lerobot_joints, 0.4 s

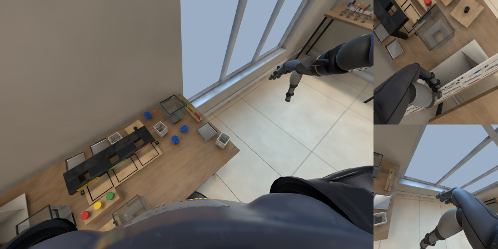R joints -14 145 -26 120 54 2 84, 453 -427 1220, 0 0 -100, 100 0 0, 96, tips 15 -12 123, 21 106 124, 4 106 125, -13 107 122, -28 104 102. L joints 82 106 -120 70 99 -54 -97, 136 782 1017, -33 61 -72, -37 62 69, 0, tips 15 -40 123, 24 -52 124, 8 -53 124, -9 -41 58, -20 -38 54. Torso joints 899. Base. Camera 117 -10 1595, 52 -8 -85, -16 -99 0
{"right_j1.pos": -14.1, "right_j2.pos": 145.4, "right_j3.pos": -26.3, "right_j4.pos": 120.1, "right_j5.pos": 53.9, "right_j6.pos": 1.8, "right_j7.pos": 83.7, "right_grip.pos": 100, "right_thumb_x.pos": 14.9, "right_thumb_y.pos": -12.1, "right_thumb_z.pos": 123.1, "right_index_x.pos": 21.1, "right_index_y.pos": 105.6, "right_index_z.pos": 124.2, "right_middle_x.pos": 3.9, "right_middle_y.pos": 106.3, "right_middle_z.pos": 125.3, "right_ring_x.pos": -12.5, "right_ring_y.pos": 106.7, "right_ring_z.pos": 121.6, "right_little_x.pos": -28.2, "right_little_y.pos": 104.4, "right_little_z.pos": 102.2, "left_j1.pos": 82.1, "left_j2.pos": 105.9, "left_j3.pos": -120.1, "left_j4.pos": 69.8, "left_j5.pos": 99.2, "left_j6.pos": -53.7, "left_j7.pos": -97.4, "left_grip.pos": 0, "left_thumb_x.pos": 15.3, "left_thumb_y.pos": -39.6, "left_thumb_z.pos": 123.3, "left_index_x.pos": 23.7, "left_index_y.pos": -51.6, "left_index_z.pos": 124.2, "left_middle_x.pos": 7.7, "left_middle_y.pos": -52.6, "left_middle_z.pos": 124.1, "left_ring_x.pos": -9.4, "left_ring_y.pos": -40.7, "left_ring_z.pos": 57.6, "left_little_x.pos": -20.3, "left_little_y.pos": -38.1, "left_little_z.pos": 54.1, "t1.pos": 898.8, "forward.pos": 0.0, "left.pos": 0.0, "turn_left.pos": 0.0}

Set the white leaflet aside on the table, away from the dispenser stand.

{"right_j1.pos": -13.9, "right_j2.pos": 146.1, "right_j3.pos": -26.8, "right_j4.pos": 120.1, "right_j5.pos": 54.0, "right_j6.pos": 2.5, "right_j7.pos": 83.9, "right_grip.pos": 100, "right_thumb_x.pos": 14.9, "right_thumb_y.pos": -12.0, "right_thumb_z.pos": 123.1, "right_index_x.pos": 21.1, "right_index_y.pos": 105.6, "right_index_z.pos": 124.3, "right_middle_x.pos": 3.9, "right_middle_y.pos": 106.3, "right_middle_z.pos": 125.3, "right_ring_x.pos": -12.6, "right_ring_y.pos": 106.7, "right_ring_z.pos": 121.6, "right_little_x.pos": -28.2, "right_little_y.pos": 104.3, "right_little_z.pos": 102.2, "left_j1.pos": 80.8, "left_j2.pos": 103.9, "left_j3.pos": -123.0, "left_j4.pos": 68.6, "left_j5.pos": 101.9, "left_j6.pos": -50.1, "left_j7.pos": -97.5, "left_grip.pos": 0, "left_thumb_x.pos": 20.2, "left_thumb_y.pos": -73.7, "left_thumb_z.pos": 103.8, "left_index_x.pos": 19.2, "left_index_y.pos": -35.4, "left_index_z.pos": 115.9, "left_middle_x.pos": 4.2, "left_middle_y.pos": -36.5, "left_middle_z.pos": 114.6, "left_ring_x.pos": -9.6, "left_ring_y.pos": -40.9, "left_ring_z.pos": 57.1, "left_little_x.pos": -20.1, "left_little_y.pos": -37.6, "left_little_z.pos": 53.9, "t1.pos": 896.1, "forward.pos": -0.1, "left.pos": 0.0, "turn_left.pos": 0.0}
